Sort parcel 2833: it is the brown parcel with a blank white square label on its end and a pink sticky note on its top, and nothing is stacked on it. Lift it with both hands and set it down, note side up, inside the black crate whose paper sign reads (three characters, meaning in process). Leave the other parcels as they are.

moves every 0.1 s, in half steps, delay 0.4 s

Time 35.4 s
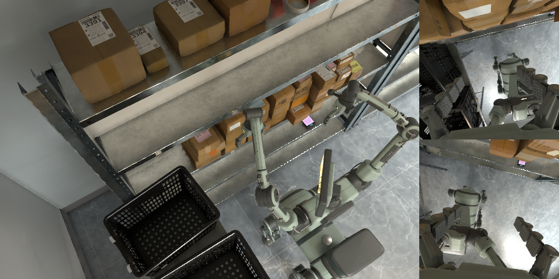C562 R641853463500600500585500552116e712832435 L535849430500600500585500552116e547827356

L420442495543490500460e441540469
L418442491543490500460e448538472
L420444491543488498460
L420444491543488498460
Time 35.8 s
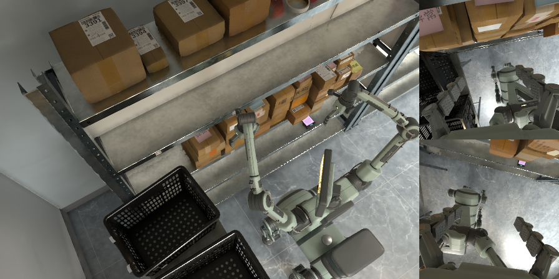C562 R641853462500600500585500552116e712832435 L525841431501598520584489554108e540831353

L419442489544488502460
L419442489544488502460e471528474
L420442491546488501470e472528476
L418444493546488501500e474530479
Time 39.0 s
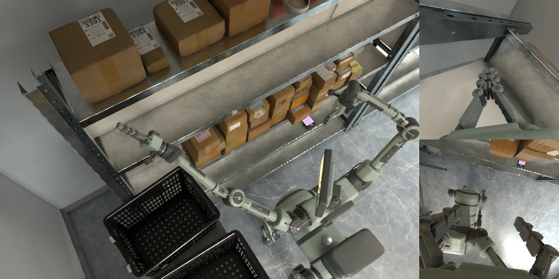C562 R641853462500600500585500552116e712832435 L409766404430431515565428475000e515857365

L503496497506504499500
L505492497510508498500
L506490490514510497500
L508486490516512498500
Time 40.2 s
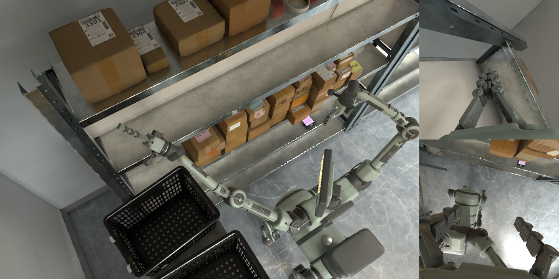C562 R641853462500600500585500552116e712832435 L413759398429430510551440439000e516855364

L513476462550536494500e505492495
L513478462552538495500e505492495
L512480458555540497500e505492495
L510480456558542494500e505492495
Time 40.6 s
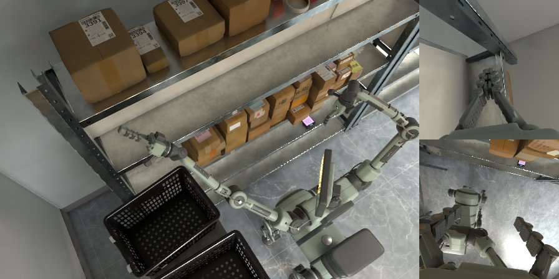C562 R641853462500600500585500552116e712832435 L415754392428431504531463412000e517853364

L506484455560544494500e505492495
L504488456563546495500e504492493
L501494454565546495500e506494492
L499496455565548495500e506494492
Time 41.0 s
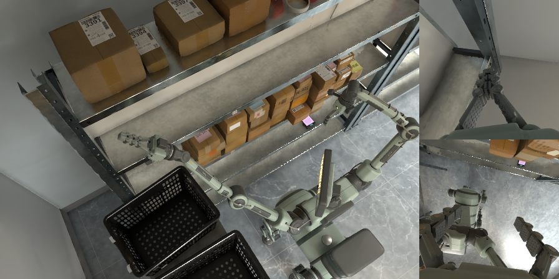C562 R641853463500600500585500552116e712832435 L418749382425434498500503400000e518851363

L498498457566550494500e506492492
L496502460568550494500e504492493
L493506463570550493500e504494493
L490508467570552493500e502494493
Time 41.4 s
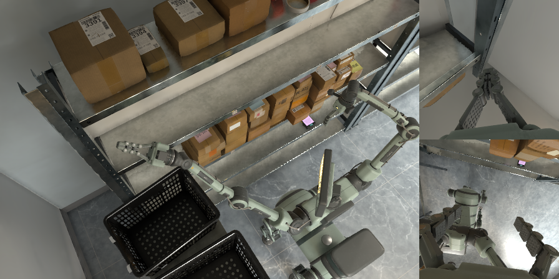C562 R641853463500600500585500552116e712832435 L418747372421439495467550420000e520849361

L489512472572552493500e502494493
L488514476572552493500e502496493
L487516481572552493500e502496493
L486516485572552491500e502496493
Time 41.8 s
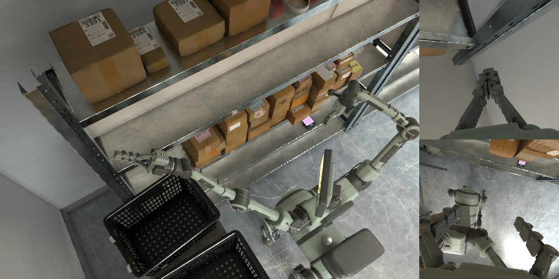C562 R641853463500600500585500552116e712832435 L417748364416446497448582475000e521848359

L487516491571552489500e502496493
L489516498571554489500e503496495
L489518505569552489500e503498495
L488516509567552490500e501498496
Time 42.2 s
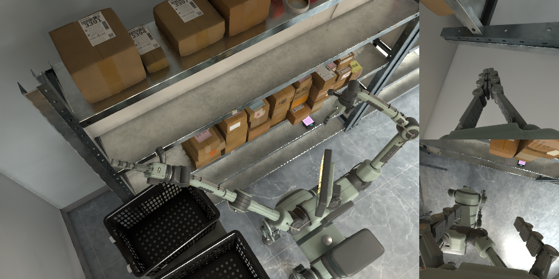C562 R641853462500600500585500552116e712832435 L414751360413452503457580543000e521847358

L491514513567552488500e501498498
L493512514565552486500e503498497
L496512517563550487500e501498498
L497510521561548487500e501500498
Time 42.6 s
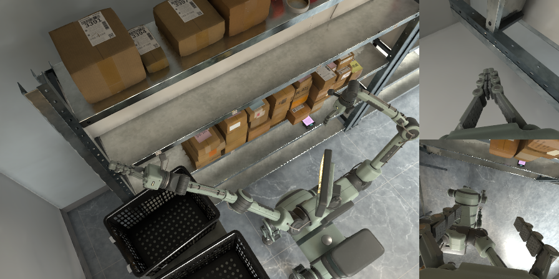C562 R641853463500600500585500552116e712832435 L412754360412454513486550585000e522846357

L500508525558548486500e501500498
L502504526554548487500e500498500
L504500524552546487500e500498500
L506500523550544486500e500498500
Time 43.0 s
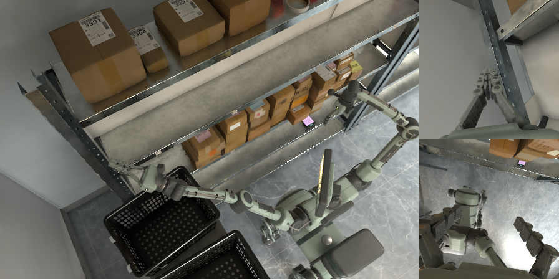C562 R641853462500600500585500552116e712832435 L410757363415453524526502596000e522846356

L506500525546542487500e502498500
L508498525542540488500e500498500
L510496524540540488500e500500502
L510496522536536489500e500500502
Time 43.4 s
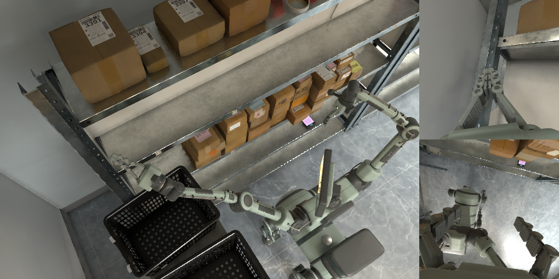C562 R641853462500600500585500552116e712832435 L411758370421449535558456568000e522846356

L509494520533534490500e500498500
L511494518531532492500e500498500
L510494514529528493500e502500501
L510494514525524492500e500500502
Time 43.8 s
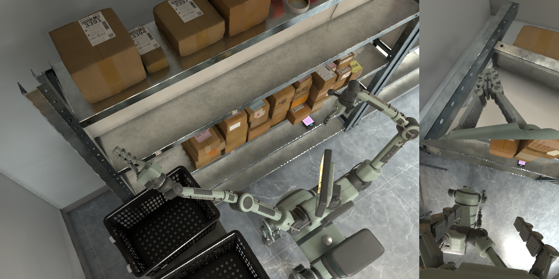C562 R641853463500600500585500552116e712832435 L413757375428444541569434531000e523845356

L510494514519522493500e500498502
L509494512517520494500e500498500
L506496509516516496500e500498500
L503496505510512498500
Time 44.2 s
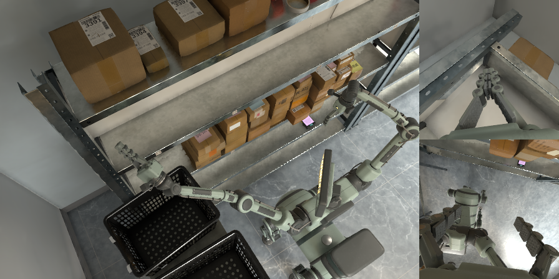C562 R641853463500600500585500552116e712832435 L415756379434439543568426500000e523845357

L503498503505508497500
L500500500503504497500
L503500503502502500500
hold
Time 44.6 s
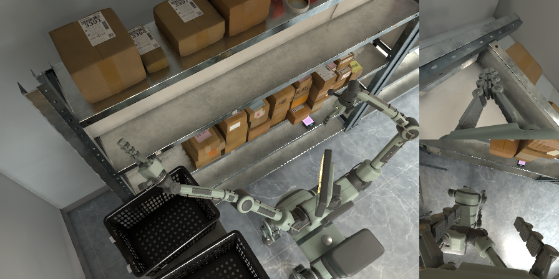C562 R641853463500600500585500552116e712832435 L416754381437436544564425483000e522846355

hold
hold
L495524497494500493500
L496550493488500484500
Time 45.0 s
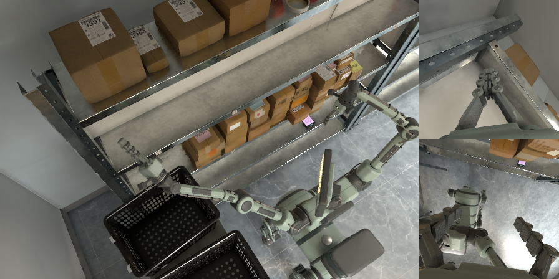C562 R641853463500600500585500552116e712832435 L417755381437436544563425480000e523845357

L506570490486502477500
L515586484485504471500
L524594480486504468500
L530596480489506470500e551476541
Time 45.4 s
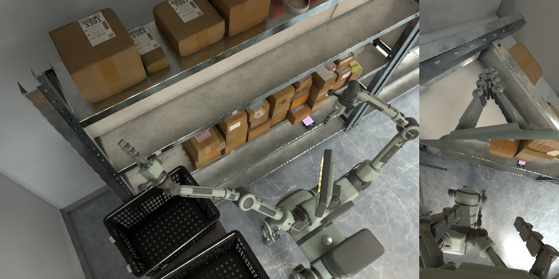C562 R641853462500600500585500552116e712832435 L416760380434441547559421484000e527842362

L533594482490506469500e546480530
L535592481490506469500e539486523
L536592481489506472500e531490519
L537594483489508472500e526490514
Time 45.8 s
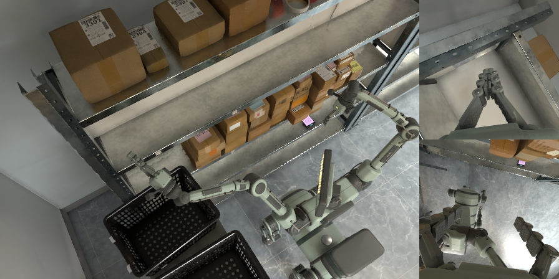C562 R641853463500600500585500552116e712832435 L421780377425462554540409490000e540836374

L537594485489510470500e521492509
L535594483489510470500e514496505
L533596484487510470500e506498501
L530596487487510470500e501500498
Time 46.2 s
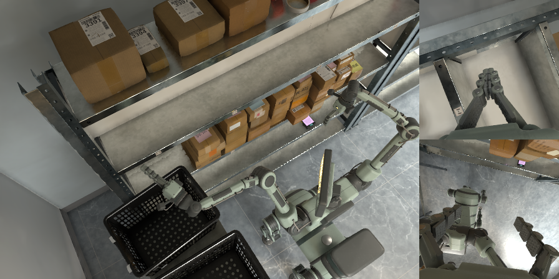C562 R641853463500600500585500552116e712832435 L430801373422482560519402495000e548833380

L528598487485512471500e495502495
L528598487485514471500e486504495
L526600489485514471500e480506495
L525600492485516471500e478508493
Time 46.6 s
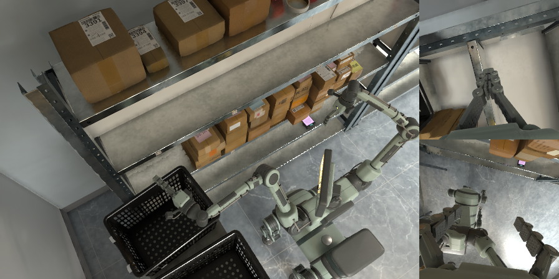C562 R641853463500600500585500552116e712832435 L438822370425505566497400504000e550833381

L527600491485518471500e473510492
L529598491485518471500e471514493
L533598492487518470500e471516493
L535594491487520472500e476508485
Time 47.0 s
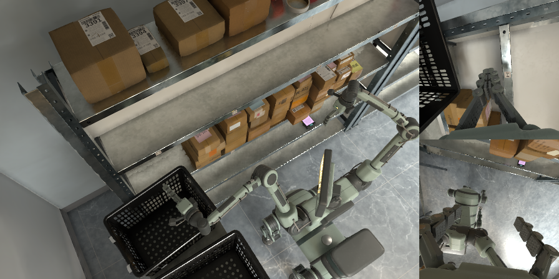C562 R641853463500600500585500552116e712832435 L444844367436528572476404516000e547834380

L531574492490518476500e488496474
L525552494493514481500e493496479
L516528496
L504508499497502497500
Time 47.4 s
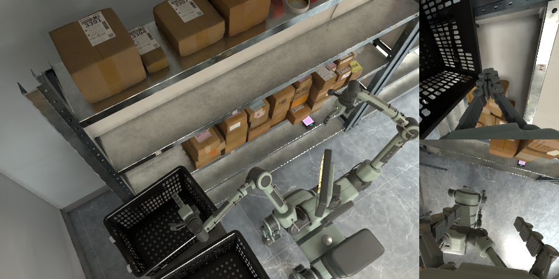C562 R641853463500600500585500552116e712832435 L452866366455547576460413530000e541837378

hold
hold
L507516496493500496500e507494496
L516534490485500491500e514490499
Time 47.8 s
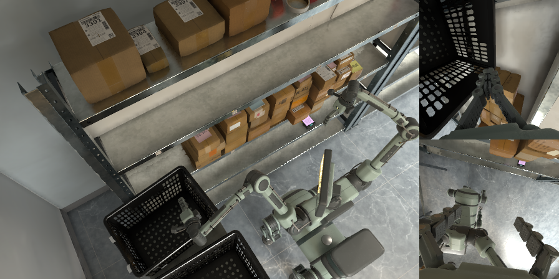C562 R641853463500600500585500552116e712832435 L455873365464553577455418535000e540836375

L527546485478500487500e507500513
L534556479471502484500e499512529
L536560479469502483500
L537558476469502481500
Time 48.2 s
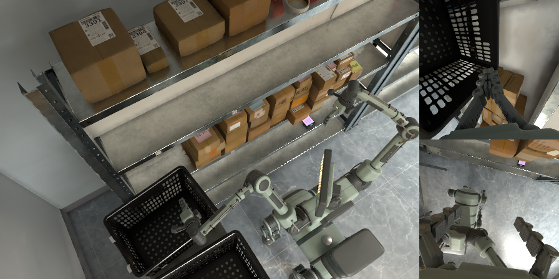C562 R641853463500600500585500552116e712832435 L457877364466559574452422540000e541835375

L537554476471502480500
L536552477471502480500
L535550473469504481500
L534544471471504482500e493526531
